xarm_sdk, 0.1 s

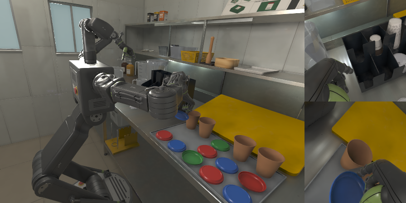R 408 -329 135, -17 2 -98, 98 0 -17, 65, tips 15 -8 124, 15 99 125, 6 45 67, -10 41 59, -22 41 54. L 416 338 349, -7 -41 -91, -100 0 7, 72, tips 15 12 123, 15 -106 124, 6 -43 74, -10 -40 66, -21 -39 60. Base. Camera -198 -904 512, 54 76 -36, 83 -55 6
right.set_servo_cartesian([407.9, -329.5, 135.1, -170.0, -1.0, 89.8])
right.set_gripper_position(572)
right.move_thumb(15.1, -7.7, 124.4)
right.move_index(15.2, 99.3, 125.1)
right.move_middle(6.2, 44.5, 66.7)
right.move_ring(-9.7, 40.9, 59.2)
right.move_little(-21.8, 40.6, 54.0)
left.set_servo_cartesian([415.6, 337.9, 348.6, 175.3, -23.8, -87.8])
left.set_gripper_position(635)
left.move_thumb(15.1, 12.3, 123.0)
left.move_index(15.4, -105.5, 123.8)
left.move_middle(6.0, -43.4, 74.1)
left.move_ring(-9.7, -40.0, 66.2)
left.move_little(-21.5, -39.1, 59.7)
base.move(0.0, 0.0, 0.0)

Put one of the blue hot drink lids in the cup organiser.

right.set_servo_cartesian([399.4, -307.0, 150.7, -163.7, -6.2, 83.8])
right.set_gripper_position(437)
right.move_thumb(15.1, -0.2, 126.1)
right.move_index(15.3, 91.8, 127.1)
right.move_middle(6.2, 44.6, 66.6)
right.move_ring(-9.8, 41.0, 58.9)
right.move_little(-21.5, 40.6, 54.0)
left.set_servo_cartesian([420.7, 300.1, 346.9, 173.3, -32.9, -85.4])
left.set_gripper_position(634)
left.move_thumb(15.1, 12.0, 123.1)
left.move_index(15.6, -105.7, 124.2)
left.move_middle(6.0, -43.4, 74.0)
left.move_ring(-9.8, -40.0, 66.0)
left.move_little(-21.3, -39.1, 59.7)
base.move(0.1, 0.0, 0.0)
